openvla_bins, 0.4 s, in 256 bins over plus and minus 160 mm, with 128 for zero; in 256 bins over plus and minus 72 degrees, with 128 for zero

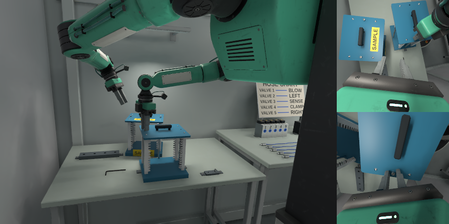R -107 71 914, -4 98 21, 57 19 -80, 20. L -229 -54 1011, 44 89 15, -10 21 -97, 40. Base. Camera 499, 3 -98 -22

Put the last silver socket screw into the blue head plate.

130 123 127 128 128 128 46 128 128 128 128 128 128 94 128 128 128
